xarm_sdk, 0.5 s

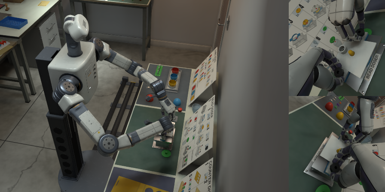R 567 -78 101, 0 -1 -100, 2 100 -1, 22, tips 14 29 123, 24 66 125, 6 66 124, -10 40 64, -21 39 58. L 567 60 103, -1 1 -100, -83 55 1, 21, tips 15 -28 124, 24 -65 126, 6 -64 125, -10 -40 65, -21 -39 59. Base. Camera 667 -1271 1405, -14 75 -64, 98 19 2
right.set_servo_cartesian([567.0, -78.1, 101.5, -179.2, -0.2, 178.6])
right.set_gripper_position(191)
right.move_thumb(14.1, 29.4, 123.3)
right.move_index(23.7, 66.2, 124.7)
right.move_middle(6.1, 65.7, 124.3)
right.move_ring(-9.7, 40.2, 63.6)
right.move_little(-21.2, 38.8, 58.0)
left.set_servo_cartesian([567.0, 59.9, 103.0, 179.6, 0.1, -123.6])
left.set_gripper_position(186)
left.move_thumb(15.4, -28.3, 124.5)
left.move_index(23.6, -65.0, 125.8)
left.move_middle(5.9, -63.6, 125.3)
left.move_ring(-9.7, -40.2, 65.5)
left.move_little(-21.3, -39.0, 58.6)
base.move(0.0, 0.0, 0.0)

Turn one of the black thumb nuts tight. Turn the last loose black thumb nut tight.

right.set_servo_cartesian([565.7, -76.0, 102.5, -180.0, -0.1, 121.6])
right.set_gripper_position(58)
right.move_thumb(17.0, 37.2, 121.2)
right.move_index(22.6, 61.2, 123.7)
right.move_middle(6.1, 61.8, 123.5)
right.move_ring(-9.7, 40.2, 58.7)
right.move_little(-20.7, 39.6, 53.4)
left.set_servo_cartesian([566.3, 60.3, 102.9, 180.0, -0.3, -180.6])
left.set_gripper_position(47)
left.move_thumb(16.2, -40.9, 121.3)
left.move_index(22.8, -57.3, 123.8)
left.move_middle(5.9, -57.3, 123.2)
left.move_ring(-9.7, -40.1, 59.8)
left.move_little(-20.5, -39.5, 54.5)
base.move(-0.1, 0.1, 0.0)
